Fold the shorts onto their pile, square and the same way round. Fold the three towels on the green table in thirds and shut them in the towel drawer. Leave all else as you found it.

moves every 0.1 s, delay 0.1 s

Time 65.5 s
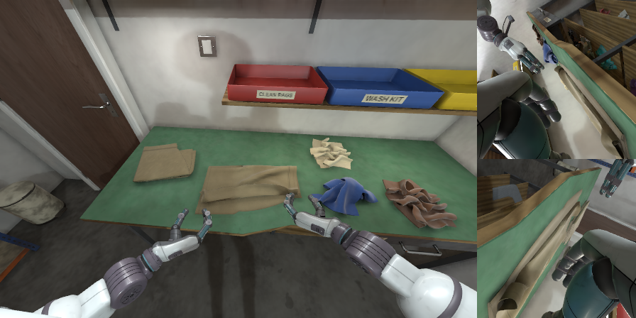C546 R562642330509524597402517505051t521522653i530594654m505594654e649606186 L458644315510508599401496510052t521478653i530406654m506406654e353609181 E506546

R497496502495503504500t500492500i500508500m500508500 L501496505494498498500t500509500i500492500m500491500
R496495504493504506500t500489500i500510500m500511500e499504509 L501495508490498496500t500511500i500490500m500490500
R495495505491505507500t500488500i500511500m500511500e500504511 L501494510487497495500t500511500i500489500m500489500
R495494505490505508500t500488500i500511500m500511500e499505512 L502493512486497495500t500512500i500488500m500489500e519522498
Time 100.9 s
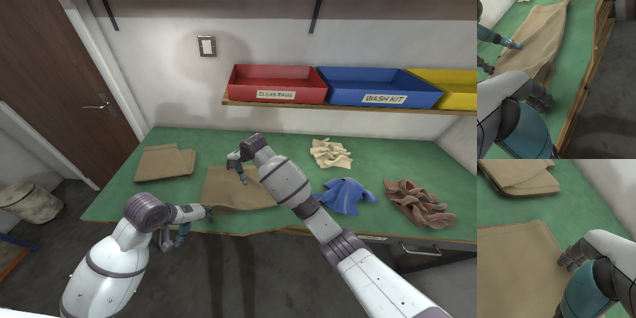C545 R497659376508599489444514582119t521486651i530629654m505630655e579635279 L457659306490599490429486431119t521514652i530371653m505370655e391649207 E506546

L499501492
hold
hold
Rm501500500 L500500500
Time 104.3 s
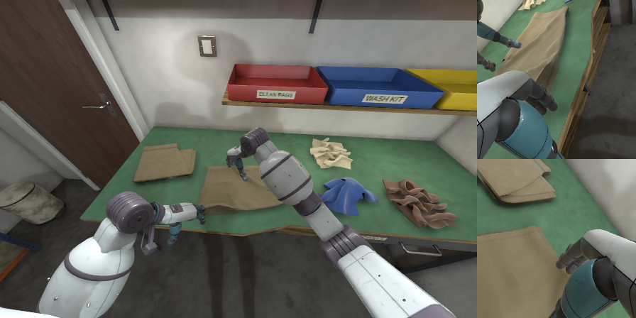C546 R498651376507599489445513583106t521495653i530621655m506623655e579633281 L449654306492599493425489434106t521505653i530382655m505376655e386645205 E506546

R526490485502507502500i500490500m500489500 L478489521502494498500i500509500m500511500
R534491480503508502500t500501498i500489500m500489500 L480490526502492498500t500499498i500510500m500511500
R540491477504507502500t500504500i500489500m499489500 L482490530502492498500t500496500i500511500m500511500
R543494473503507501500t500508500i500489500m499489500 L484492531502493498500t500492500i500505500m500511500
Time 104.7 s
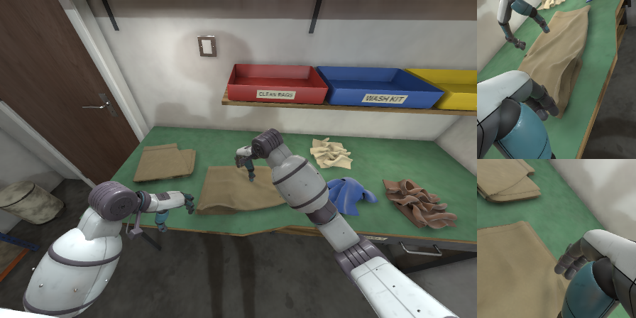C546 R509646369503600493454508588085t521503653i530608655m506609655e587636274 L440649315496600496430494428085t521497653i530395655m506390654e383644208 E506546

R545496471503508501500t500510500i500495500m500495500 L485493532503493499500t500489500i500504500m500505500e505504520
R545496471503508501500t500511500i500495500m500495500 L487494532503492499500t500489500i500503500m500505500
R544497471502507502500t500503500i500497500 L489494532502492499500t500498500i500504500m500502500
R540498472501507501500t501512499i500489499m500493499 L491493532502491499500t501489499i500510499m500507499
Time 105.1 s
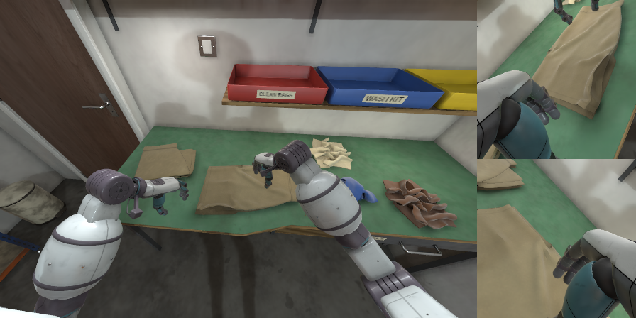C546 R528644357501600499464501593066t521514653i529600655m506601655e602638257 L434646329499600499439499421066t521486653i529401655m506398655e384646217 E506546

R536498474500508500500t500501500i500499500m500499500 L492493531502489500500t500499500i501500500m500502500
R533498475500508499500t500501500i500501500m500499500 L494494531501488500500t500497500i501500500m500501500
R532498474500508499500t499498500i500505500m500502500 L495495531500488501500i500495500e512504527
R530499475499507500500m500501500 L497495529500489501500
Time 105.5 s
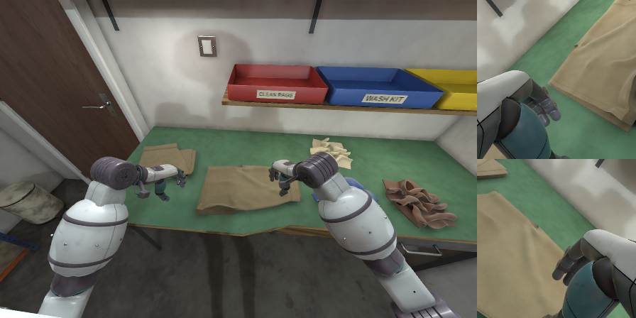C546 R543643346500600500474500597060t522517653i529597655m506598654e614638242 L431643343501600500452500412060t522482653i530403654m506402654e387647228 E506546

R526499478499506500500 L498496526501491501500
R519500484499505500500 L499497520501493501500
R512500489 L500498513501495500500
R506500494499501499500 L500499507
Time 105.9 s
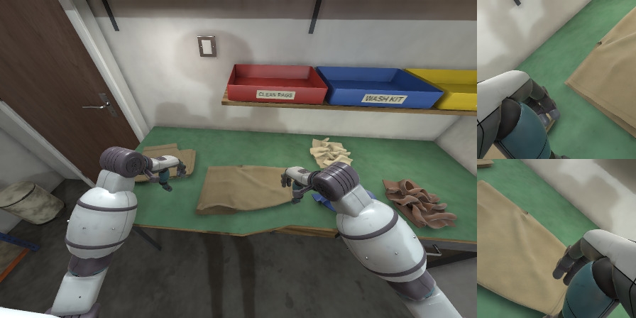C545 R553643338499600500483500599060t521517653i529598654m506599654e621636230 L430641353500600500463500407061t522482653i530401654m506401654e391648238 E506546

R503500498500501499500
hold
hold
R497500499t500502500i500499500m500498500 L508500504500499500500t500498500i500501500m500502500
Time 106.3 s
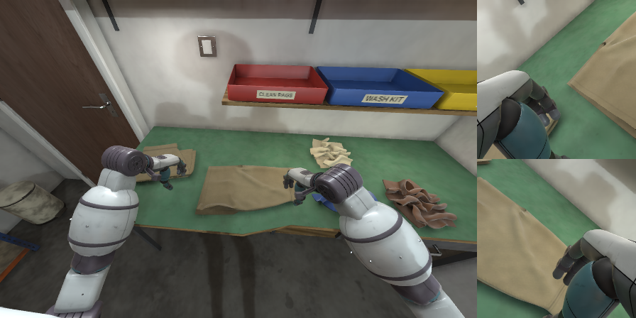C546 R554643337500600500484500599060t521517653i529598654m506599654e622636228 L430641354500600500464500407061t522482653i530401654m506401654e392648239 E506546

R494500498500501500500t500505500i500495500m500495500 L519500509500498500500t500495500i500505500m500505500
R491500498500502500500 L530501514500498501500t500495500
R489501498500502500500t500505500i500496500m500495500 L536501517500497501500t500495500i500504500m500505500
R486502497500502500500t500504500i500496500m500496500 L539501518500497500500t500496500i500504500m500504500e529506524
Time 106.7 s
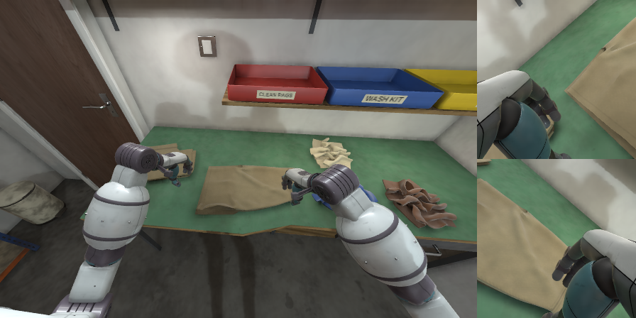C545 R551642336500600500486500599052t521522653i529594654m506594654e620637228 L439641358500600500467500406052t522478653i530406654m506406654e396649244 E506546

R485502497500502500500t500502500i500499500m500499500 L539501518500497500500t500494499i500504500m500502500
R483501497500502500500t501510498i500493499m500497499 L539501517500497500500t500501500i500500501
R482501497500502500500t500501500i500499500m500499500 L539501517501497500500t500499500i500501500m500501500
R481502497500502500500t500504500i500497500m500498500 L539502517501497500500t500491499i500506499m500504499
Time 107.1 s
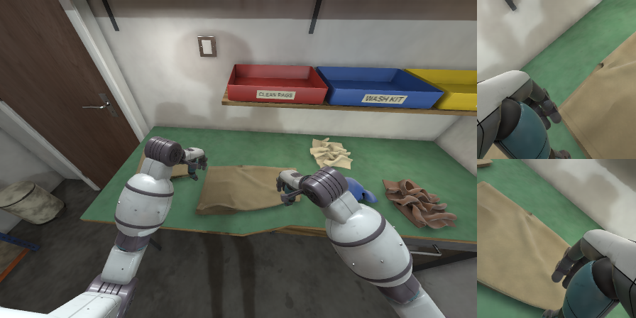C546 R544643335500600500489500599042t522528652i529589654m506591654e616640230 L455642366500600499472499404046t522475653i530408655m506409654e407650254 E506546

R481503497500502500500t499496501i500502501m500501501 L539502517501497500500t500499500i500501500m500501500
R480503498500502500500 L539502516500497500500t500502500m500499500
R479503498500502500500m500501500 L538503516500497500500
R478503498500502500500t500499500 L538502516501497500500e524498518
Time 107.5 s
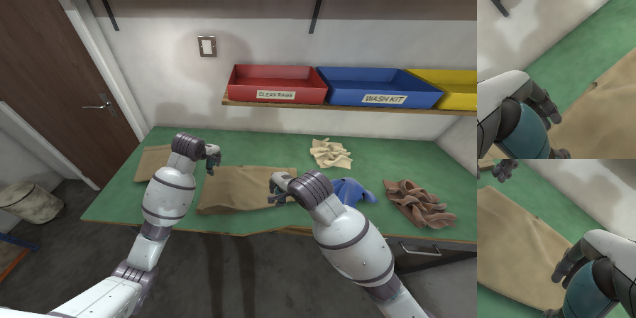C546 R536644334500600500492500600044t521526653i529590655m506591655e609643233 L472643373499600499476499403043t522473653i530410655m506410654e419651263 E506546

R478504498500503500500 L538503516501496500500e512493521
R477504498 L538503516500496500500e506490524
R475504498501502500500 L538503516500497500500e504487527
R471506498502502500500 L542506517499498500500e504485530
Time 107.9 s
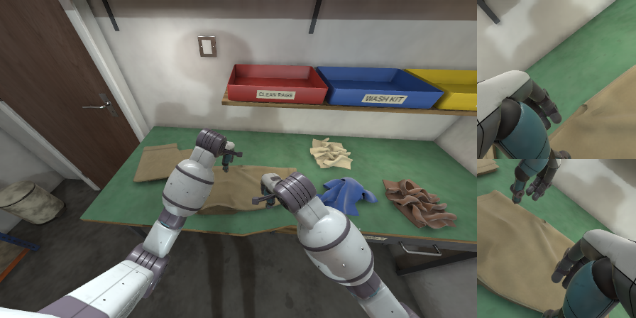C545 R527646333500600500495500600045t521525653i529590655m506591654e601647235 L488644380499600499481499402046t522475653i530409655m506409654e426648272 E506546

R467507498503503500500 L543508519498499500500e507482533
R466510498504503500500 L542511519497499499500e507480533
R468512498504502500500 L539515516497499499500e505481529
R476513498504501500500 L528517511498498500500e501485521
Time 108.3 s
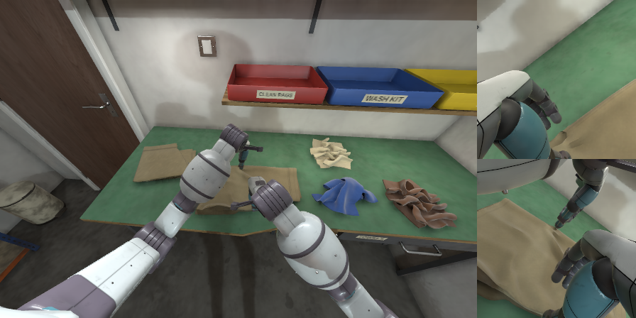C546 R513649332500600505499495600045t521525653i529590655m506591654e590651236 L506648387498600495484495402046t522475653i530409655m506409654e429640286 E506546

R486513499503501500500 L517517505e501493510
R494513499502501500500 L508516501
R498512499 L503515500500500499500
R499507499 L501509500
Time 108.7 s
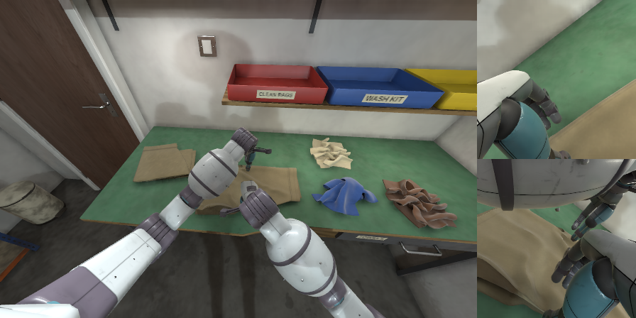C546 R508655332501600508501492600045t521525653i529590655m506591654e586653234 L513655389498600493485493401046t522475653i530409655m506409654e431636292 E506546

R500503500
hold
hold
R500500500500499501500 L499500500500501500500
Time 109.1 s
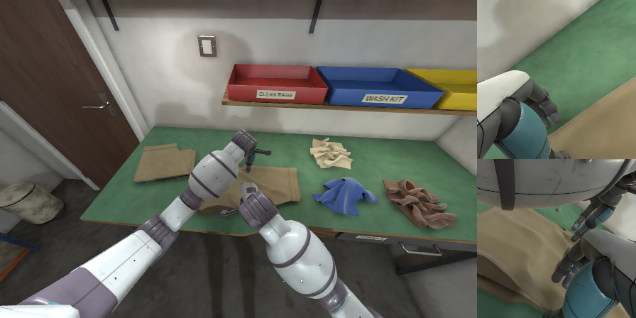C546 R507656332501600508501492600045t521525653i529590655m506591654e586654232 L513657389498600493485493401046t522475653i530409655m506409654e431637291 E506546

R500500501500498501500e506497502 L499500501500503500500
R501500502500497500500 L499501502500504499500
R501500502500496500500 L499501503500505499500
R501501502500496500500 L499501503500505500500
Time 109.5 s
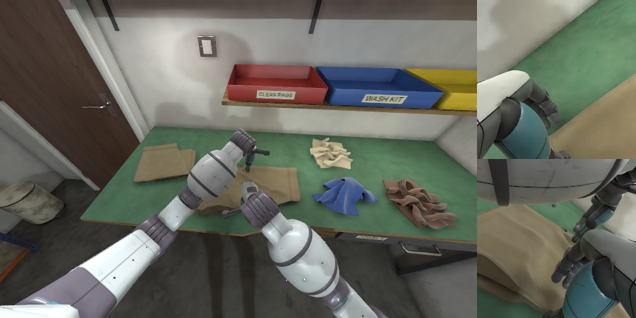C546 R508656333500600508498492600045t521525653i529590655m506591654e588653233 L513657390499600493481493402046t522475653i530409655m506409654e430637291 E506546

R501501502501496500500 L499500503500505500500
R502502502501495500500 L499501502500506499500
R501503501500495501500 L499502501500506499500
R500503501500496501500 L499502501500505500500
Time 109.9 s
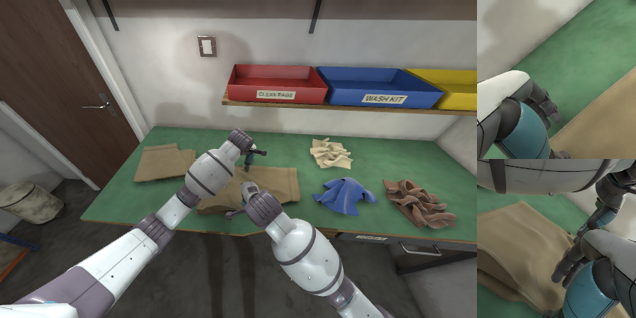C546 R508657333499600509491491599045t521525653i529590655m506591654e591652233 L512657391498600494472493404046t522475653i530409655m506409654e428636292 E506546

R500503500501496501500 L500503501500505500500
R501505500500497500500 L500505501501504499500
R501507500500498500500 L500507500
R500507500 L500507499
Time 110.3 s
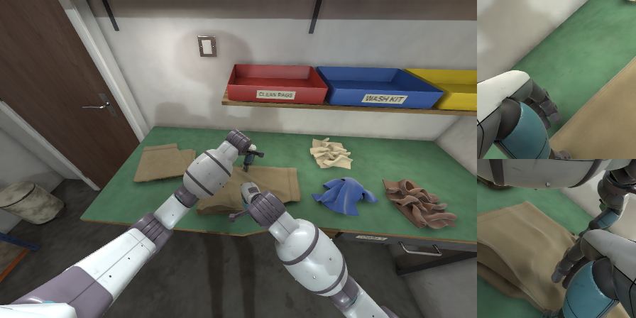C546 R508659334499600509486491599045t521525653i529590655m506591654e594651233 L512659391498600494466494406046t522475653i530409655m506409654e426636292 E506546

R500507500 L500506500
R500504500 L500504500
hold
hold
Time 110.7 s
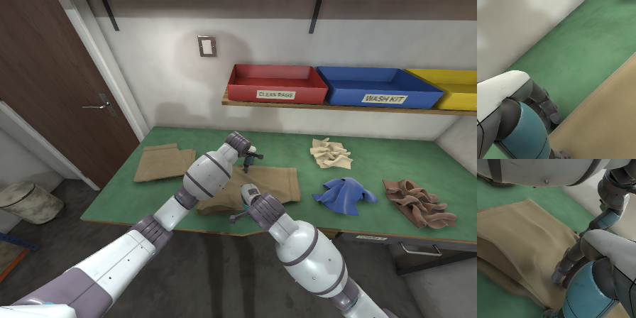C546 R508661334498600509485490598045t521525653i529590655m506591654e595651231 L512661391499600494467494406046t522475653i530409655m506409654e426636291 E506546

hold
L500501499
R500502500 L500502499
R500503500 L500504500
R500504500 L500504500
R500504500 L500505500
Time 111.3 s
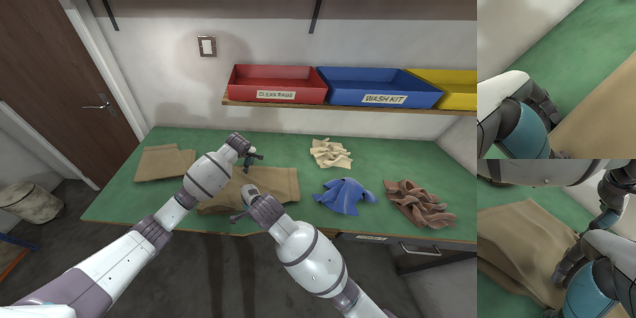C546 R508662334498600510485490598045t521525653i529590655m506591654e595651231 L512662391499600495467494406046t522475653i530409655m506409654e426637291 E506546

R500504501
R500504501
L499505500
R500504501
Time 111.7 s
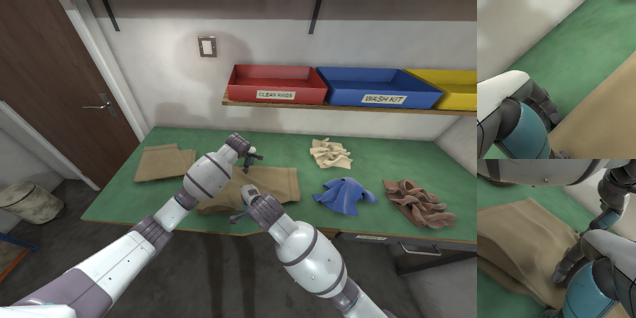C545 R508662334498600509485491598044t521526653i529590655m506591654e595651231 L512662392499600495467495406046t522475653i529410655m506409654e426637291 E506546

Rt501499501 Lt500500501i501499500
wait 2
Rt501498501 Lt499500500
R500503501 Lt499500500
hold
Rt501498500 L500505500499501501500
Li500499501
Rt501498500
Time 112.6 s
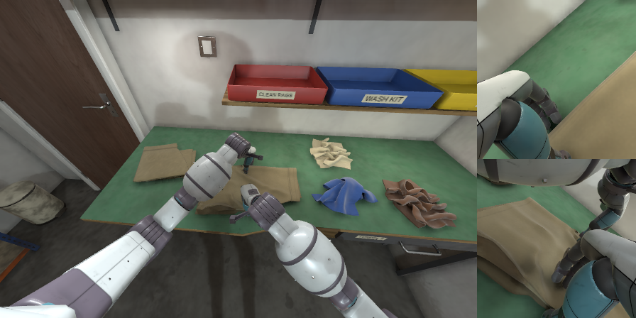C545 R508662334498600509485491598045t521526654i529590655m506591654e595651232 L512662391499600495466495406045t522475654i530409654m506409654e426637291 E506546

hold
Lt499500499
L500505500
Rt501501500i500498500m500499500 L500505499t499497499i500502500m500501500
R500503501t500505500i500495500m500495500 L500505498498500501500t500495500i500506500m500504500
R500503502501500500500 L499505498t500496500
R499503504t500505500i500495500m500495500 L499505497t500496500m500504500
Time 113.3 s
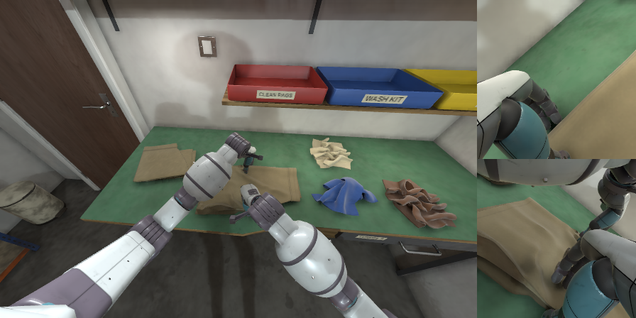C545 R508662334498600509485491598043t521526653i529589655m506590654e595651232 L512662391499600495466495406043t521473653i530409655m506410654e426637291 E506546

R500503504502501500500t500507500i500494500m500495500 L499505496498500501500t500497500i500508499m500504500
R500503504m500495500 L498505496t500497500i500508499m500504500
R500504504502500500500t501508499i501494500m500495500 L498505497497501501500t500497500i500508499m500504500
R500503505t501509499i501494500m500495500 L498505497t500497500i500507499m500504500
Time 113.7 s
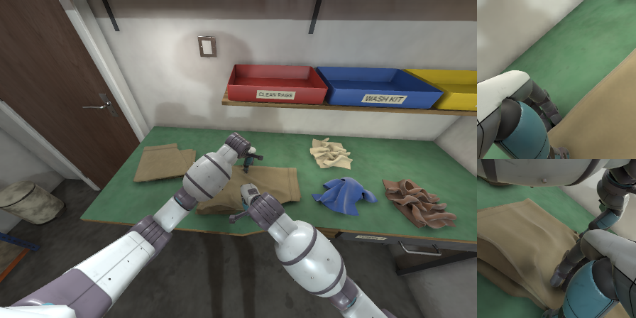C545 R508662335498599510486490598036t521526654i529582655m506583654e594651232 L512662390499600494467494406035t521469653i530413655m506415654e426637290 E506546

R500503505502500500500t501509499i500494500m500495500 L499505497498500501500t500497500i500507499m500504500
R499503505i500494500m500495500 L498505496498500501500t500497500m500504500
R499503503502500501500t500506500i500494500m500495500 L498505496t500497500m500504500
R499503504t500507500i500494500m500495500 L498504496498500502500t500497500i500506500m500504500
